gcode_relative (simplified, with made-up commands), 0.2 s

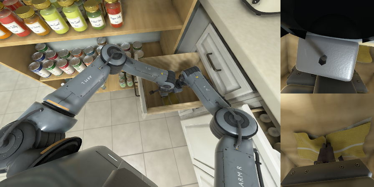R 591 -22 471, -6 19 -98, -74 -66 -9, 3. L 552 31 477, 28 2 -96, -76 -61 -24, 82. Base. Head 31 69. Camera 208 29 1184, 31 19 -93, 52 -85 0

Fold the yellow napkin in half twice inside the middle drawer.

T1 G91 G1 X0.0 Y0.0 Z0.0 A0.0 B0.0 C0.0 S0.1
T2 G91 G1 X-4.7 Y-3.0 Z1.7 A1.7 B-2.5 C0.0 S65.9
